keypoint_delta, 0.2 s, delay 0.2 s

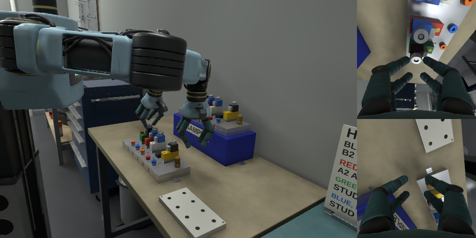R 58 297 715, 0 100 0, -99 0 -17, 32, tips 19 -24 131, 19 24 131, -19 24 131, -19 -23 131. L -121 318 973, -24 93 29, -77 0 -64, 25, tips 19 20 131, 19 -21 131, -19 -16 129, -19 16 129. Base. Camera 1288, 1 30 95, 100 -2 0

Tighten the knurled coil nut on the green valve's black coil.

R500500500495500500504500501t500500500i500500500m500500499r500500499 L510499531516500389423500428t500501499i500500500m500495502r500504502 B500500500
